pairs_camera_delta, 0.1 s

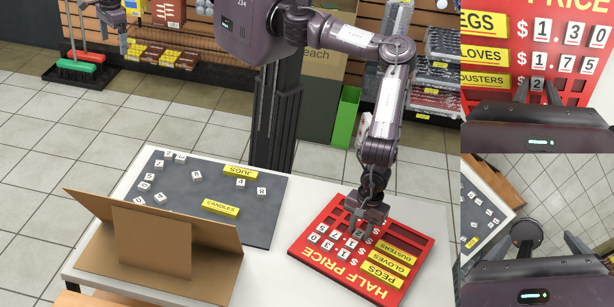R -371 -352 1635, -5 78 62, -63 -50 59, 110. L 364 221 1447, -5 78 62, -81 -40 44, 35. Base. Camera 1084, 5 -78 -62

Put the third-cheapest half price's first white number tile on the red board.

R: position x=+0 y=+0 z=+0 rotation rx=-0.1 ry=+0.0 rz=+0.0 | L: position x=+1 y=-3 z=-3 rotation rx=+0.0 ry=-0.2 rz=+0.1 grip=+5 | base forward=+0 left=+0 turn_left=+0.0
